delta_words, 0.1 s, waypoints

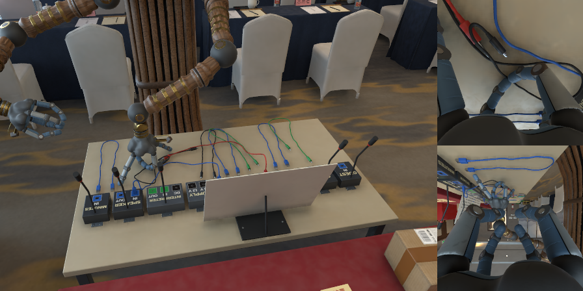R -645 742 1137, 86 49 17, 20 -62 76, 38, tips 0 -29 179, 28 0 179, 0 29 179, -29 0 179. L -315 963 1127, 0 100 0, 80 0 -60, 0, tips 0 8 164, 146 0 157, 0 -10 164, -146 0 157. Base. Camera 965, 0 60 80, 100 0 0

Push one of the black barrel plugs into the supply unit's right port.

R near 1 tipaway 0 close 1t500500500i500500500m500500500r501500500 L down 5 tipaway 0t500488490i492500506m500519484r508500506 B500500500
